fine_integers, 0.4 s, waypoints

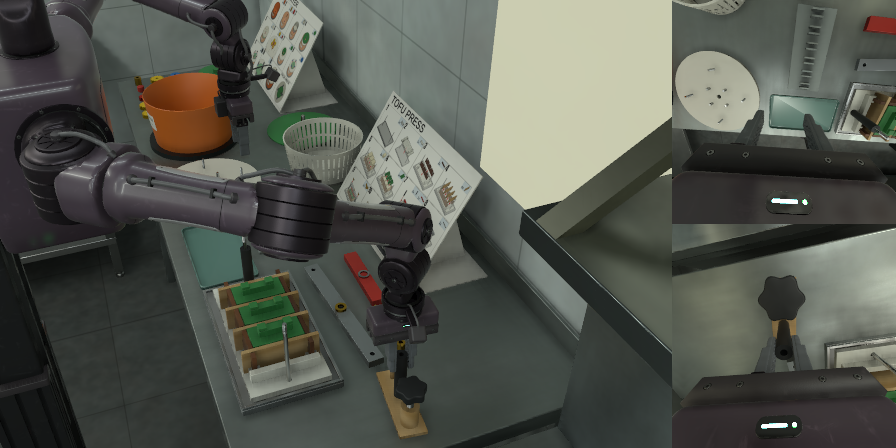R 520 -291 93, 0 -1 -100, -100 9 0, 21. L 410 319 232, 0 0 -100, -1 -100 0, 56. Base. Camera 124 -1076 1008, 28 77 -58, 94 -35 -2
52033,-29114,9344,21151,-23197,90,2099,41010,31860,23159,31399,-97,61,5643,0,0,0

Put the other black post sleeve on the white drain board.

51097,-28760,14344,21164,-23213,-32,982,40988,31887,23162,31360,-221,-15,5643,5,6,-2
